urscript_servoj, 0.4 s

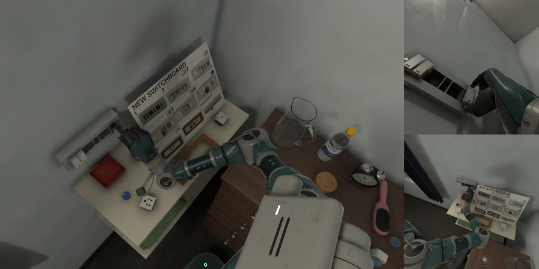R joints 49 31 -92 85 -87 -79 132, 621 -27 201, 98 19 1, -1 1 100, 25, tips 15 18 124, 14 72 125, 7 45 63, -10 42 56, -22 42 51. Torso joints 899. Base. Camera 151 141 1011, 31 -40 -86, -66 -74 11
servoj([0.8503, 0.5455, -1.6097, 1.4908, -1.5100, -1.3731, 2.3092])
rq_move(189)
set_thumb([0.015, 0.018, 0.124])
set_index([0.014, 0.072, 0.125])
set_middle([0.007, 0.045, 0.063])
set_ring([-0.010, 0.042, 0.056])
set_little([-0.022, 0.042, 0.051])
set_torso([0.899])
set_base([0.000, 0.000, 0.0000])

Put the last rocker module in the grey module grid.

servoj([0.8642, 0.5114, -1.5990, 1.4222, -1.5034, -1.3502, 2.3423])
rq_move(229)
set_thumb([0.017, 0.041, 0.119])
set_index([0.018, 0.050, 0.119])
set_ring([-0.011, 0.042, 0.056])
set_base([0.000, 0.000, -0.0003])
